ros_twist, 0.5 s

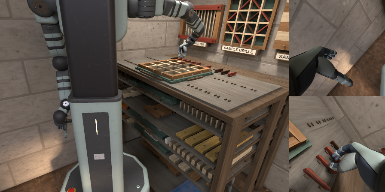R 519 -556 887, -1 1 -100, 86 50 0, 16, tips 13 25 105, 20 54 105, 6 53 106, -8 34 55. L 155 257 490, 7 3 -100, -90 -42 -8, 81, tips 13 10 103, 18 -89 104, 3 -89 105, -11 -90 102. Base. Camera -823 -126 1150, 91 -10 -40, -10 -99 3

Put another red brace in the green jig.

right_twist: {linear: {x: -0.009, y: -0.011, z: -0.044}, angular: {x: -0.03, y: -0.01, z: -0.03}}
right_gripper: {position: 0.010}
right_thumb: {thumb_x: 0.000, thumb_y: 0.007, thumb_z: 0.000}
right_index: {index_x: 0.000, index_y: -0.008, index_z: 0.000}
right_middle: {middle_x: 0.000, middle_y: -0.010, middle_z: 0.000}
right_ring: {ring_x: 0.000, ring_y: 0.000, ring_z: 0.000}
left_twist: {linear: {x: 0.000, y: 0.000, z: 0.000}, angular: {x: 0.00, y: 0.00, z: 0.00}}
left_gripper: {position: 0.081}
left_thumb: {thumb_x: 0.000, thumb_y: 0.000, thumb_z: 0.000}
left_index: {index_x: 0.000, index_y: 0.000, index_z: 0.000}
left_middle: {middle_x: 0.000, middle_y: 0.000, middle_z: 0.000}
left_ring: {ring_x: 0.000, ring_y: 0.000, ring_z: 0.000}
cmd_vel: {linear: {x: 0.000, y: 0.000}, angular: {z: 0.000}}
